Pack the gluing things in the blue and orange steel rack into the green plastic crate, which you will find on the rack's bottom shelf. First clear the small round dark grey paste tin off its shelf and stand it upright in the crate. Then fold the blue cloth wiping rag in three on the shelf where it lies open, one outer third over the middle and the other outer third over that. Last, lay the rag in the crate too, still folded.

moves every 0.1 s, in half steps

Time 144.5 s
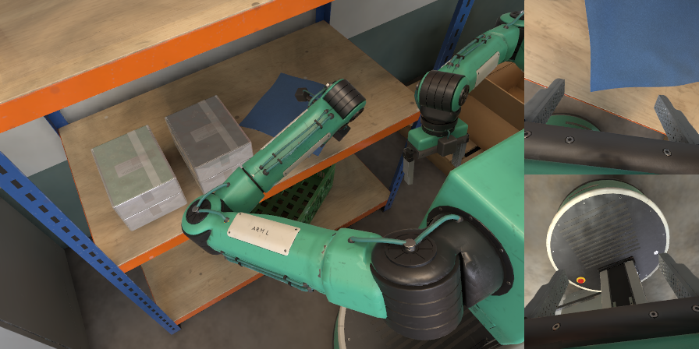C554 R586683377514597478595493531110e644648451 L523691416488594531568485572109e464665340

L480498591471482486500
L481500597474480486500
L482502592475482487500e548474571
L485506583477484488500e539456567
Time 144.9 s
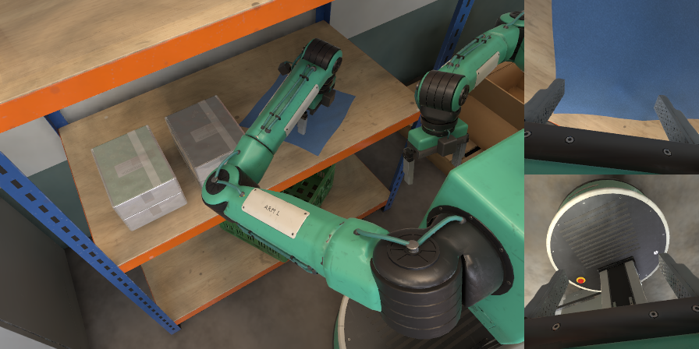C554 R586683377514597478595493531110e644648451 L519692436496600509556495583109e473661356

L487518561484488491500e531466548
L490532540493492496500e522490526
R501498498 L495542518498498499500
L498544504500500500500
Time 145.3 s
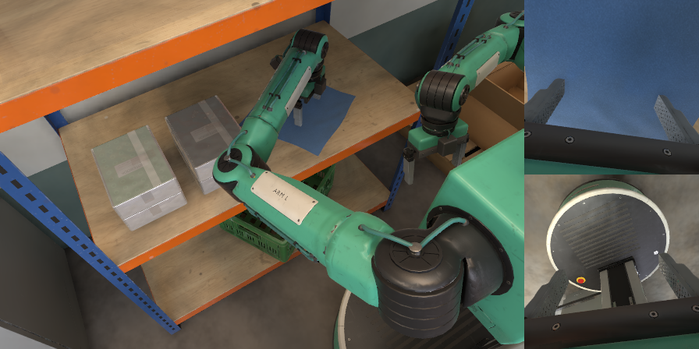C554 R586683377514597478595493531110e644648451 L517698446500600500551500586109e478657363

L501528498
L501508498
hold
hold
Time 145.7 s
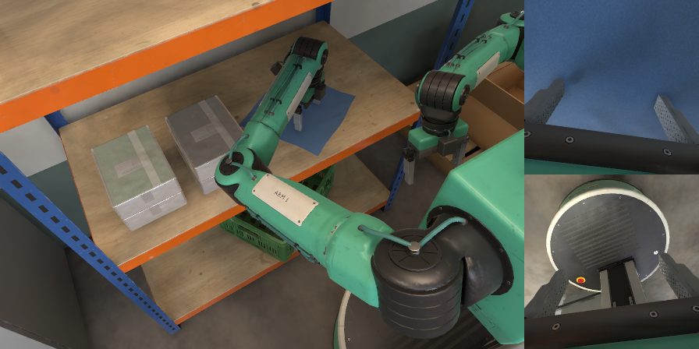C554 R586683377514597478595493531110e644648451 L517702446500600500551500586109e479659362

hold
hold
hold
L499498497
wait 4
L501500498
L501502498
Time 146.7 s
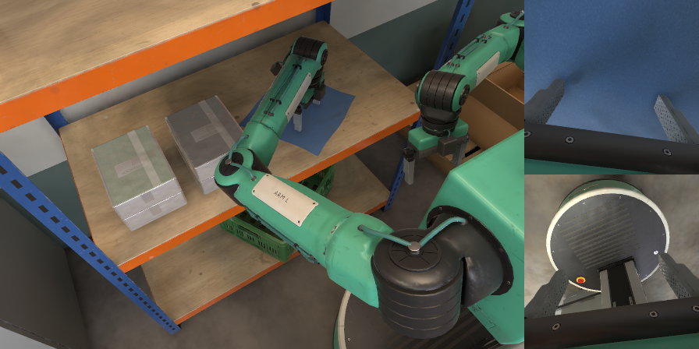C554 R586683377514597478595493531110e644648451 L517702445500600500551500586109e479659362

L501502498
L500502500
L500502500
L499504497
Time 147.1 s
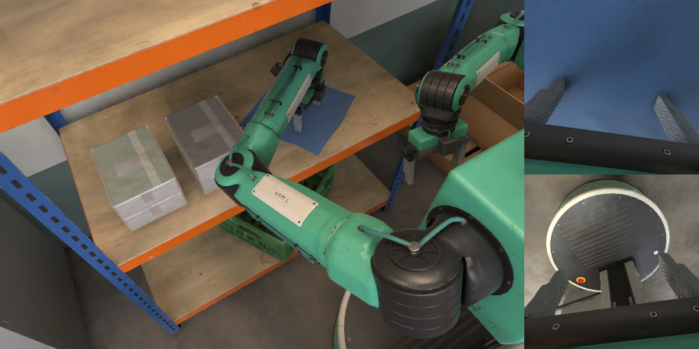C554 R586683377514597478595493531110e644648451 L517703446500600500551500586109e479660362

hold
hold
hold
L498502499500504500500
L496502498502512501500
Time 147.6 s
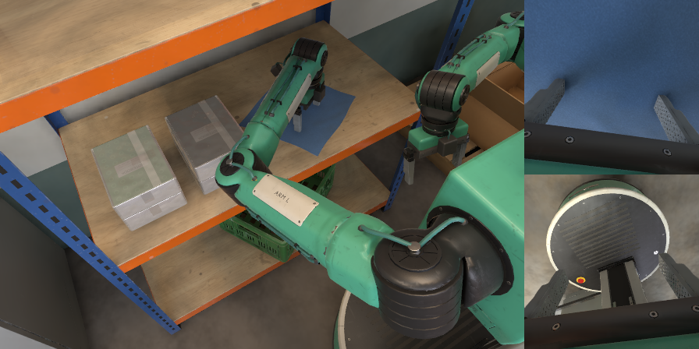C554 R586683377514597478595493531110e644648451 L517703445500600499552501585109e479659362

L493502496502522501500
L489502494500530500500
L487502495501534498500
L488502493501534498500
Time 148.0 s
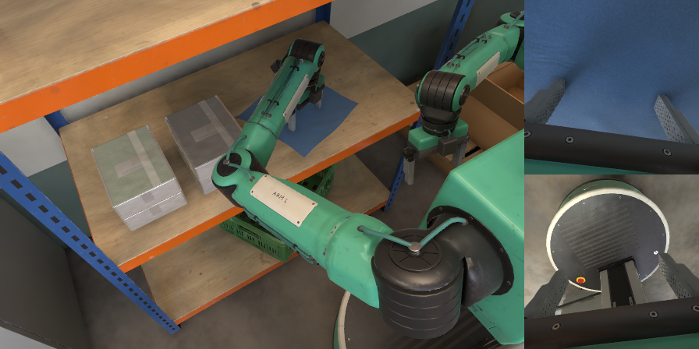C554 R586683377514597478595494531110e644648451 L515703445500600500569500572109e477659361

L488504493500536500500
L487504495500536500500
L487502495503536499500
L487502495503536499500
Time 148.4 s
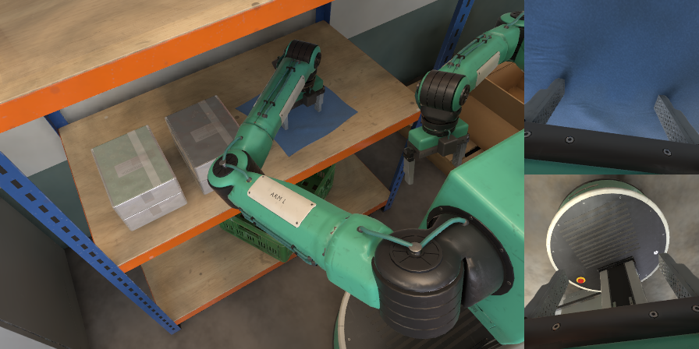C554 R586683377514597478595494531110e644648451 L513703444500600500584500555109e475657360

L489502496500534500500
L489502496500532500500
L489502494501528498500
L491502495501522498500
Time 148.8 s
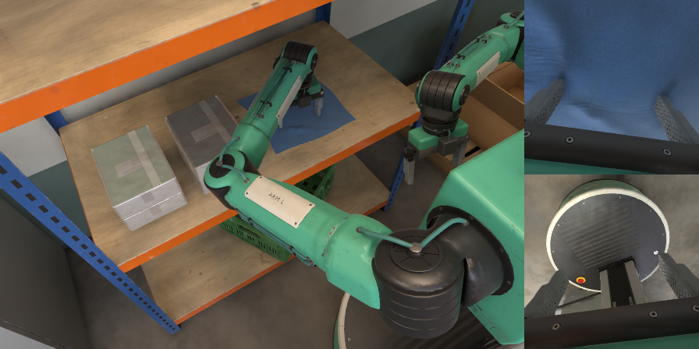C554 R586683377514597478595493531110e644648451 L510703443500600500595500532109e474656359

L495502497500514500500
hold
hold
L499476497
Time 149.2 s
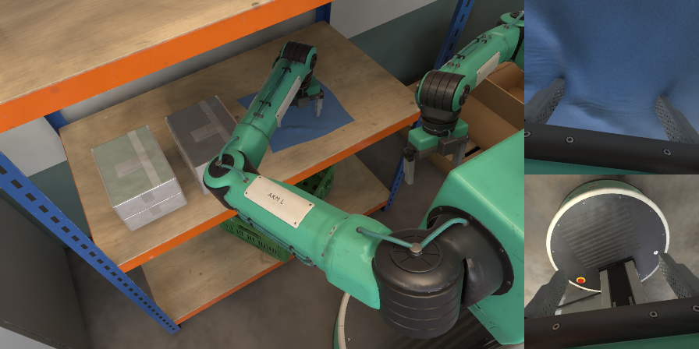C554 R586683377514597478595493531110e644648451 L510703443500600500596500528109e474656359

L502452496500502500490
L517444493503510499493
L536454488501518498487
L546472486500526500500
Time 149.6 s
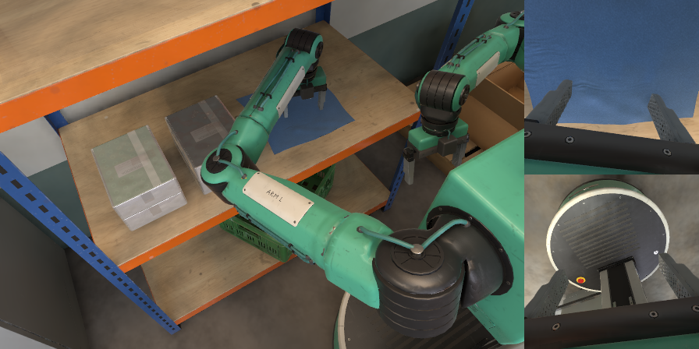C554 R586683377514597478595493531110e644648451 L515692442500600500598500519090e473653360

L553486486502530501487
L557494483502532501500
L558494481500534500488
L561494481501536498500
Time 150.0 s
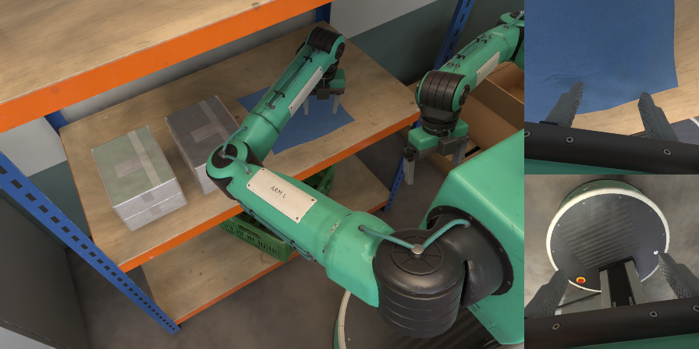C554 R586683377514597478595493531110e644648451 L527691438500600501600500495067e475652362

L562496482503534499488e513496514
L561496481502534501500
L560494482500534500490
L560496482501532498500
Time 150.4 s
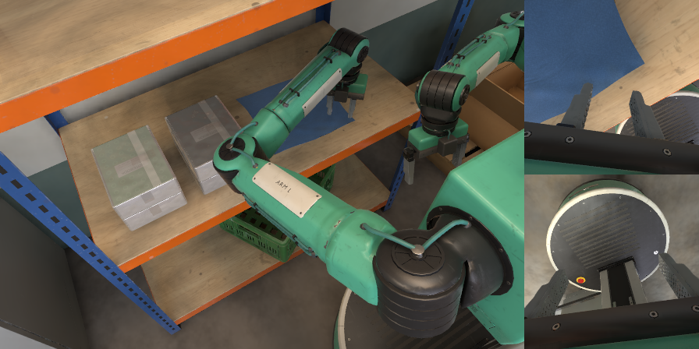C554 R586683377514597478595493531110e644648451 L538691435500600502596500472045e479652365

L552496483503528499495
L542496486502522501500
L530496491500516500500
L515498494
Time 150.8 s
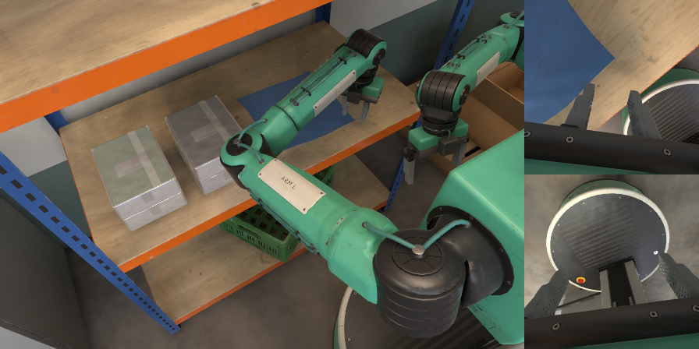C554 R586683377514597478595494531110e644648451 L548690433501600503590500456040e482652368

L505498496500504500500
hold
hold
L498510517500490500500
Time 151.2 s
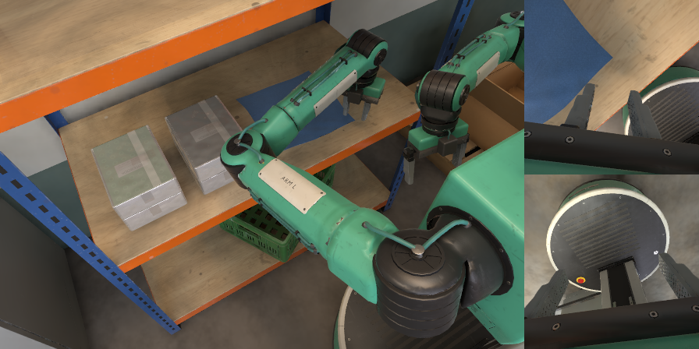C554 R586683377514597478595493531110e644648451 L548690433501600503590500455040e482652368

L493524535500480500500
L492534539498478499500
L494536533500480500500
L497540519500488500500
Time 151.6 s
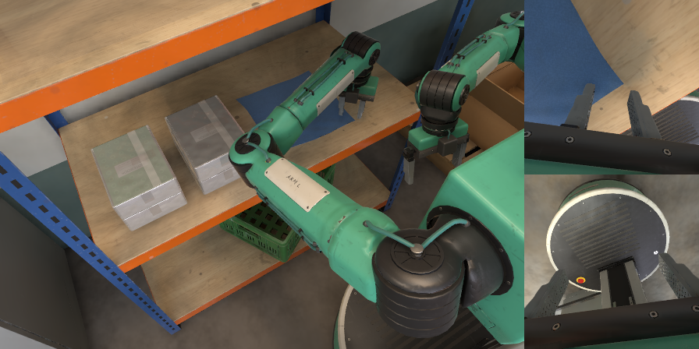C554 R586683377514597478595493531110e644648451 L547697440501600502595500468040e486655370

L499540506
L500526500
hold
hold
hold
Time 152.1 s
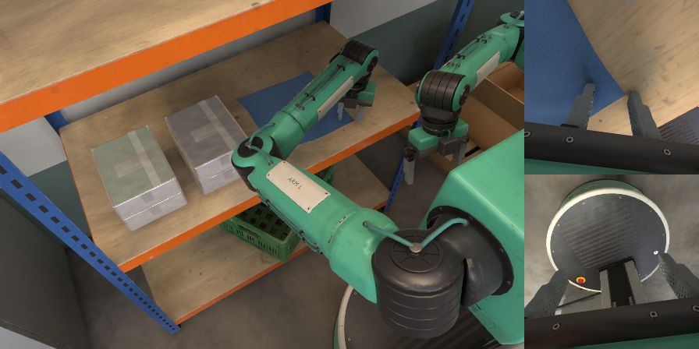C554 R586683377514597478595494531110e644648451 L547703441501600502595500470040e487657370

hold
L498502499
L498504499
L499506497
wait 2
L499506497500500500488
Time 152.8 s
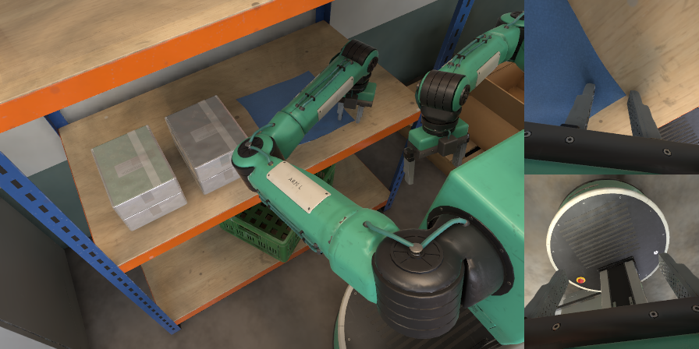C554 R586683377514597478595494531110e644648451 L547703441500600502595500470040e487657370

L496506498
L496506500501500498490
L493506501499500497490
L493506501498500499490
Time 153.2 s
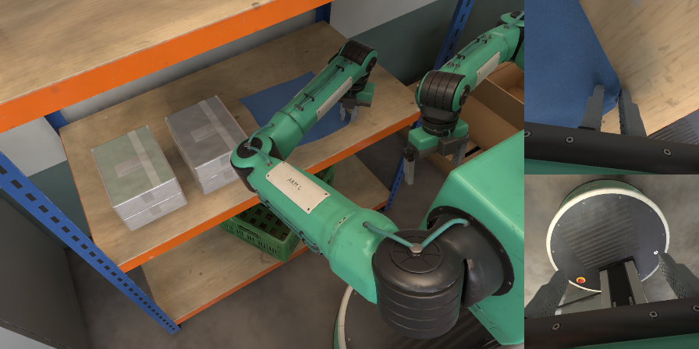C554 R586683377514597478595494531110e644648451 L546703441501600502595500470018e487657369

L490506501500500500491
L490504501500500500495
hold
L496506498
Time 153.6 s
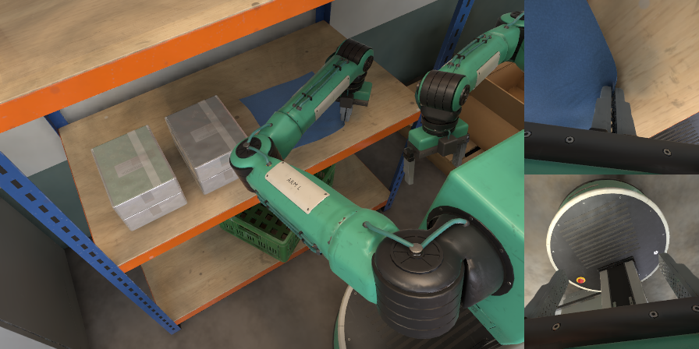C554 R586683377514597478595494531110e644648451 L544703442500600502595500470003e486657369

hold
L498506499
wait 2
L484486496500490500500
L470468493503482499500
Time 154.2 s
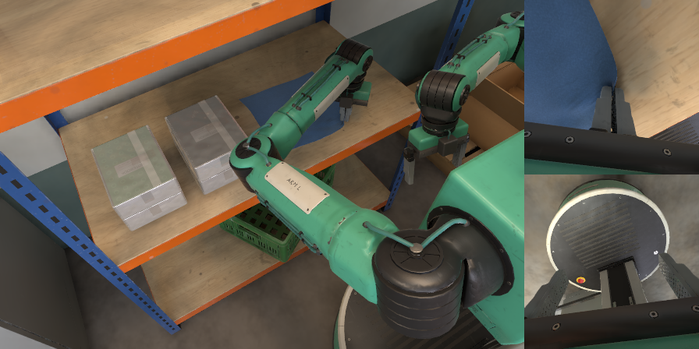C554 R586683377514597478595494531110e644648451 L543702442500600502596500473002e485657369

L463454489504476497500
L465452485502474496500
L466458486505472491500
L469466486508470486500
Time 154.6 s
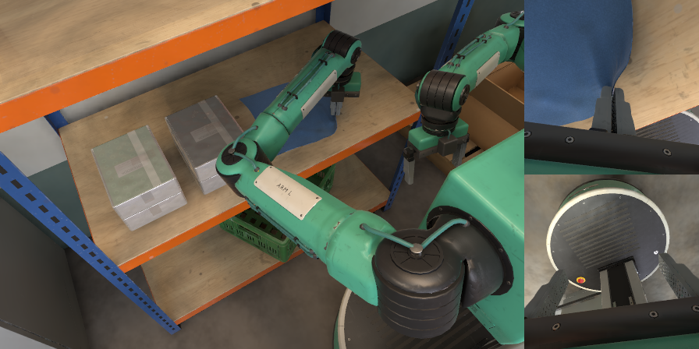C554 R586683377514597478595494531110e644648451 L536694440502600504599498488002e479655364

L470474484507470483500
L470478484507470483500
L472486485505470482500
L472492485505470482500
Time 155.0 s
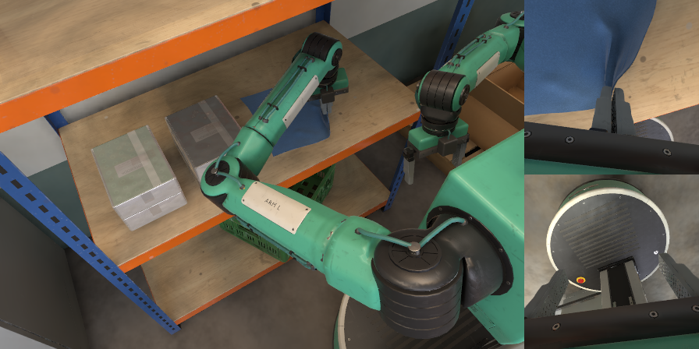C554 R586683377514597478595494531110e644648451 L529688436514598512598485513002e471658355

L472500485503470481500
L470506484502470483500e474516456
L472512485502470483500e476520455
L472514485502470480500
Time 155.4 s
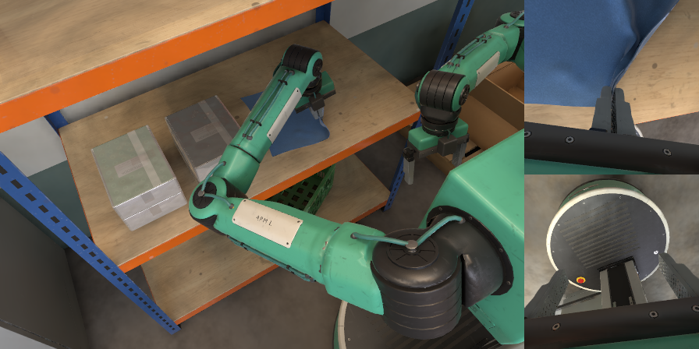C554 R586683377514597478595493531110e644648451 L522690433523596519590472534002e466662346

L475520484503472479500
L475524487503474479500
L477528488502476476500
L482530488502480476500
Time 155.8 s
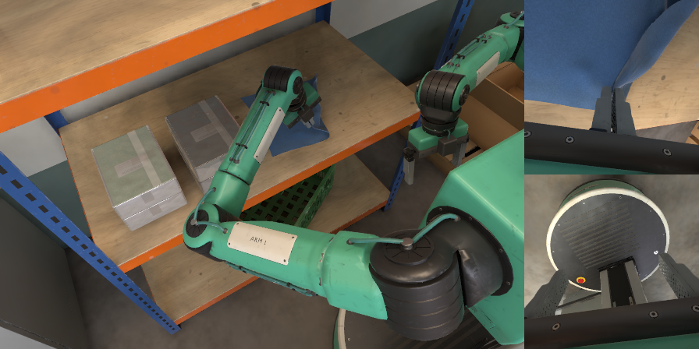C554 R586683377514597478595493531110e644648451 L517694431532591525577459549002e463670334

L485526490503484481500
L489518494502488488500
L495508497501494494500
L498502499501498498527
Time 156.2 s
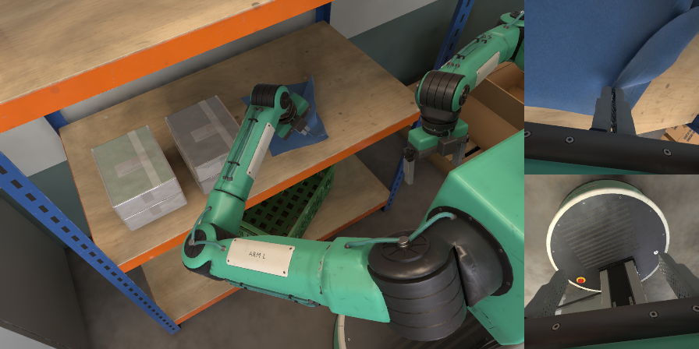C554 R586683377514597478595493531110e644648451 L514700429541586530566449556003e462674328

L501498498
hold
hold
L499494497
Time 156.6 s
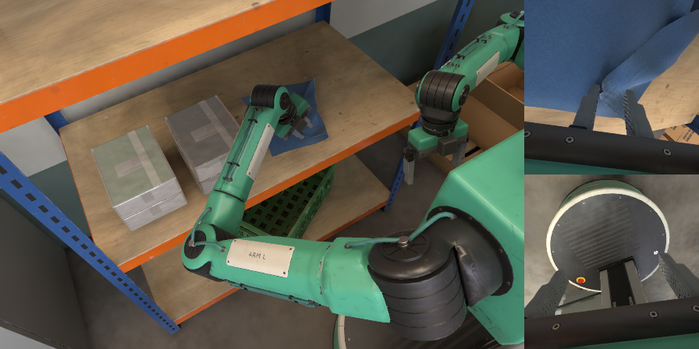C554 R586683377514597478595493531110e644648451 L514700429541586530566449556030e462674327

L489474494
L479452493499500502500
L483444514498504508500
L497450544494508515500
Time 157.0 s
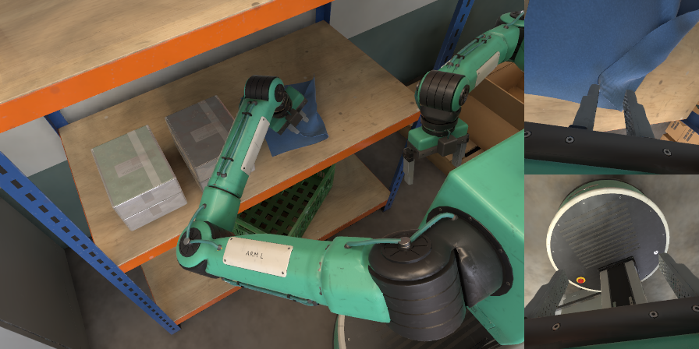C554 R586683377514597478595493531110e644648451 L511692429539587530567451555030e460670329

L514466574490510522500
L525482589490510527500
L531492594491512529500
L530496596491512529505
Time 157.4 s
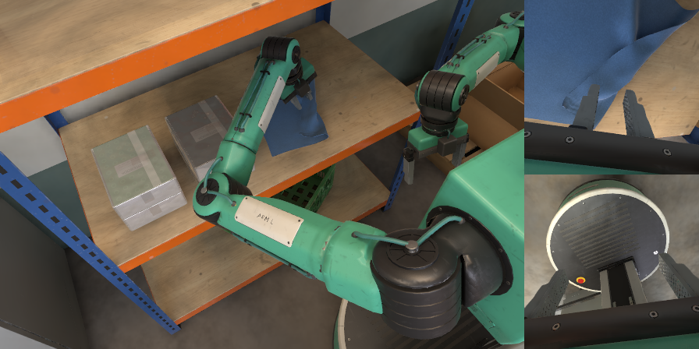C554 R586683377514597478595493531110e644648451 L515687447525595520579468553030e470660353

L530500596492512527500
L530504596492512527504
L529506593492510527500
L526508587493510526500
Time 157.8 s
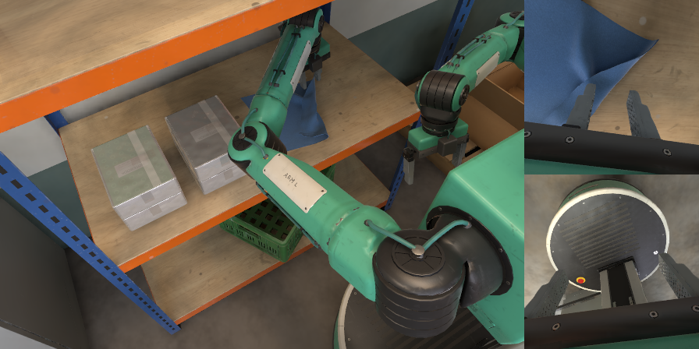C554 R586683377514597478595493531110e644648451 L520688465510599512587486547038e489649374

L519506570493508521500
L514504549496506516500
L509502525
hold
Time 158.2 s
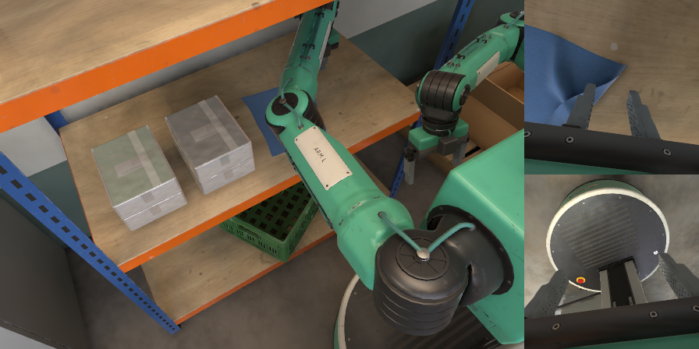C554 R586683377514597478595494531110e644648451 L525689479497600507590500543038e507641384

L498500499
hold
L498500499500502500500
L500502500500510500500
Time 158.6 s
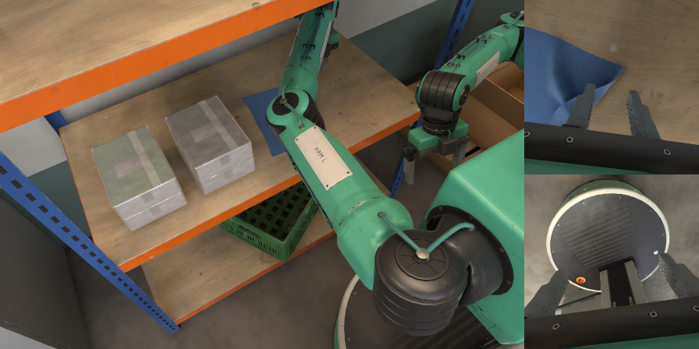C554 R586683377514597478595494531110e644648451 L524689479497600507590500543038e507641384

L501502503500520500500
L500504504500530500500
L499506506500536500500
L498506508500538500500
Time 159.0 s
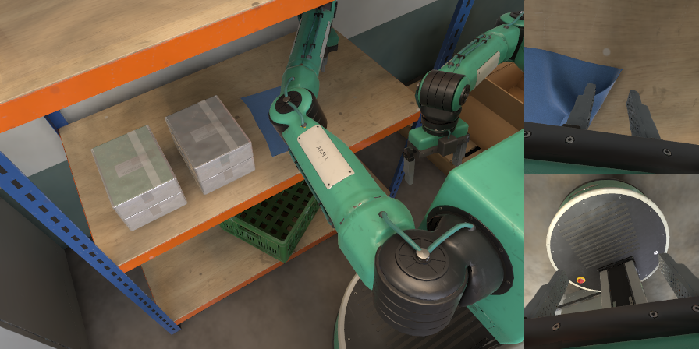C554 R586683377514597478595494531110e644648451 L524691481498600508597500523038e508641385

L499506506500538500500e518490510
L499506506500536500500
L498508504500534500500
L499518502500524500500
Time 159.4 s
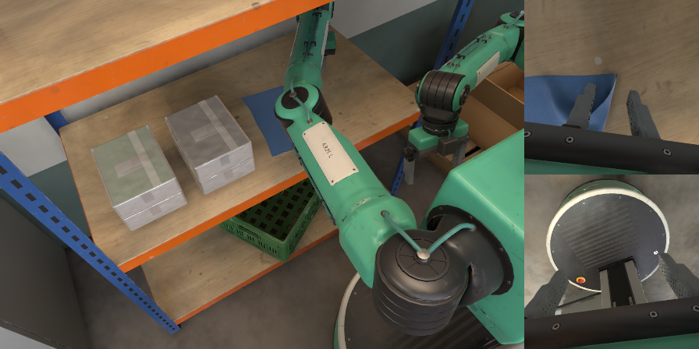C554 R586683377514597478595494531110e644648451 L524693482500600507600500497038e511640386

L501530503500514500500
L499540502
L501542498
L499528497
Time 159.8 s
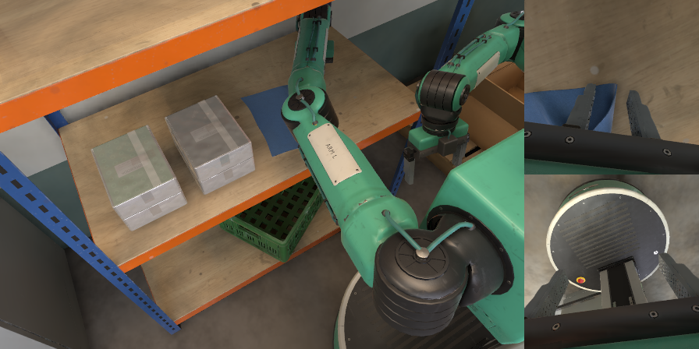C554 R586683377514597478595494531110e644648451 L524701483501600507600500490038e515643387

L499508497
hold
hold
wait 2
L500498496500500500461
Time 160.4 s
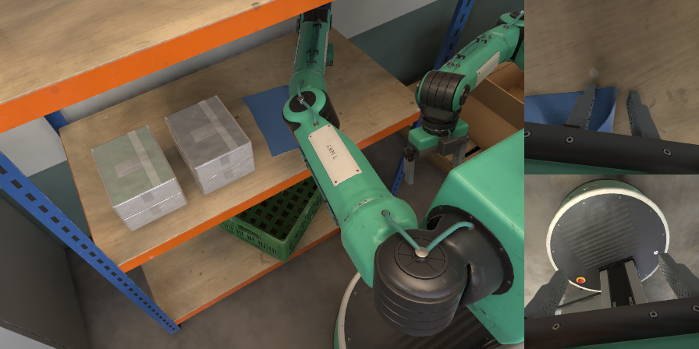C554 R586683377514597478595494531110e644648451 L524702483501600507600500490038e515643387

hold
hold
hold
hold
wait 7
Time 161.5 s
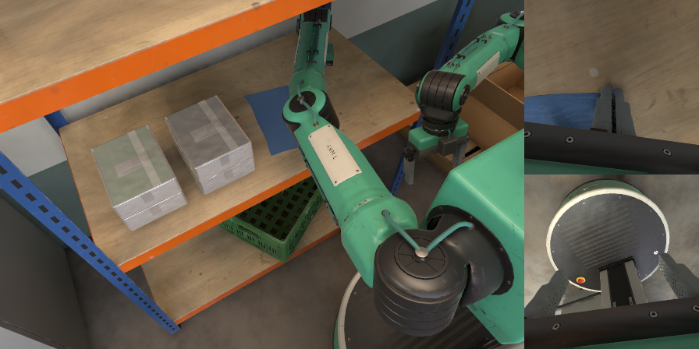C554 R586683377514597478595494531110e644648451 L524702483501600507600500490002e515644387

L488480493502492501500
L475464491504482500500
L462454491507476499500
L456452490508472498500
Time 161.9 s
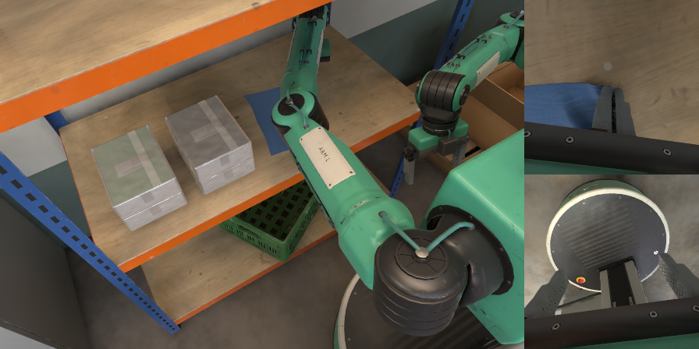C554 R586683377514597478595494531110e644648451 L519697482499600510600500501002e508643384

L449454488510470490500e439490478
L448460487511472483500
L448470487513474480500
L450484487511474479500
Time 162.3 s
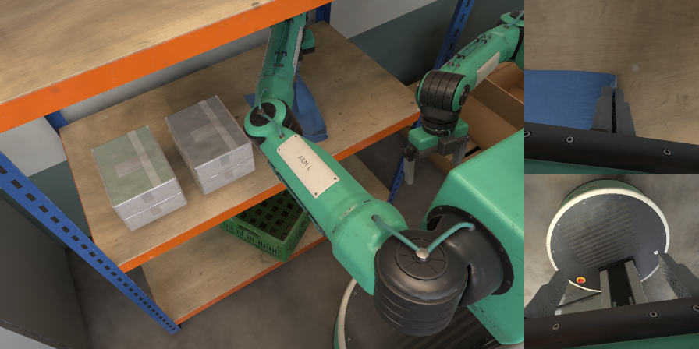C554 R586683377514597478595494531110e644648451 L508688480506598518597490522002e494642378

L451496485512476477500
L453504486512478474500
L458514486510480473500
L461520488510480473500
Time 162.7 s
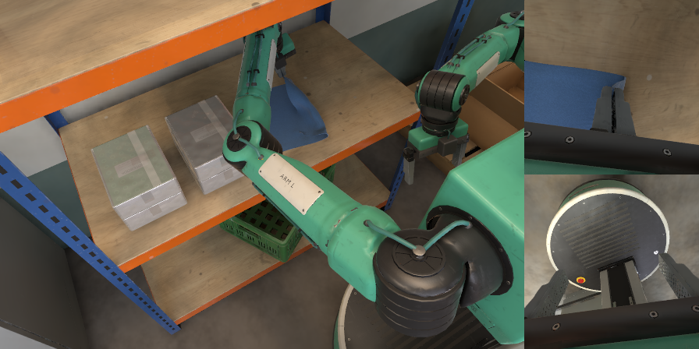C554 R586683377514597478595494531110e644648451 L498689478520594528589471536002e483649370

L464528487510482473500
L466534488509484475500
L473532490507488479500
L483524493506492485500
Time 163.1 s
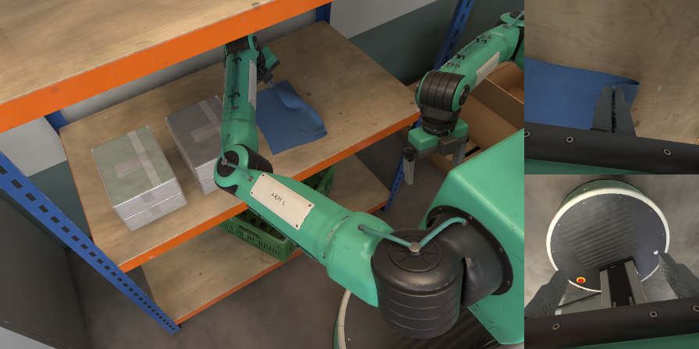C554 R586683377514597478595493531110e644648451 L491696475532587537577453543002e478658363

L491510495504496493500
L497502496501498498500
hold
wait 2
L503498499
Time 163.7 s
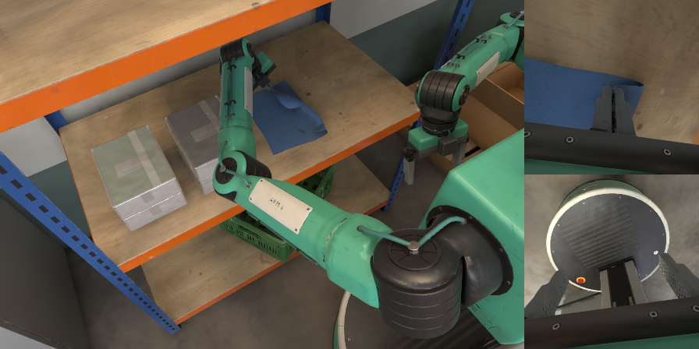C554 R586683377514597478595493531110e644648451 L490698475534585539574450544002e478659361

hold
hold
hold
L503496499500500500528
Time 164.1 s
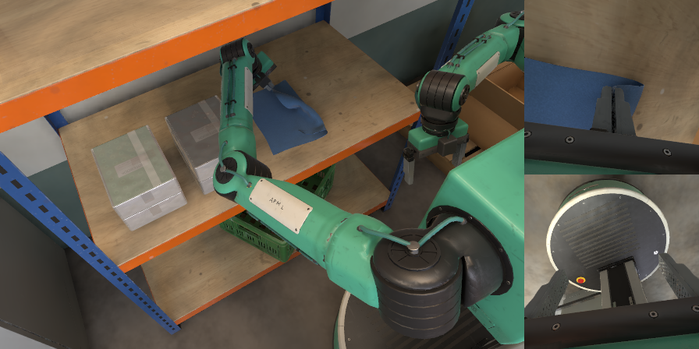C554 R586683377514597478595493531110e644648451 L490698475534586539574450544003e478659361

hold
hold
hold
L493486496
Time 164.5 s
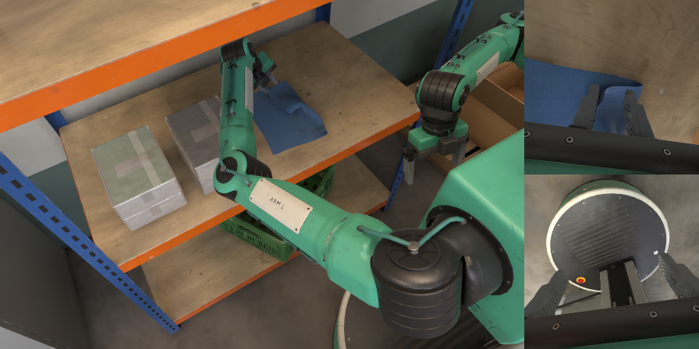C554 R586683377514597478595493531110e644648451 L490698475534586539574450544030e478659361

L480462491
L468446487501504503500
L465448485499510506500
L468464487498518512500
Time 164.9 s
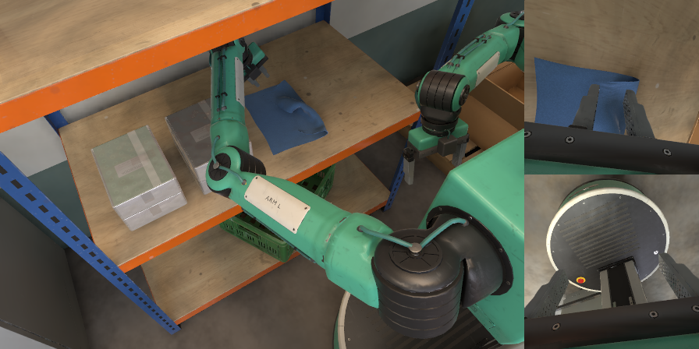C554 R586683377514597478595493531110e644648451 L483688473533587537578453541030e475655361

L475478491498526517500
L477488492497530521500e507464517
L479494493497530521500
L477496492497530521500
